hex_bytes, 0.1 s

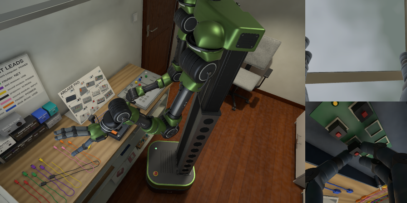R -163 1140 941, -20 91 -35, 54 -20 -82, 9, tips 0 -14 145, 12 14 147, -12 11 146. L -279 620 353, -88 13 -45, 11 99 6, 126, tips 0 75 145, 12 -74 147, -12 -74 147. Base. Camera 1184, 5 72 70, 100 -7 0

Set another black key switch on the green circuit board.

8067FA816800800800FFF800800800800800800800800800800800800800800800000800800800800800800800800800800800800
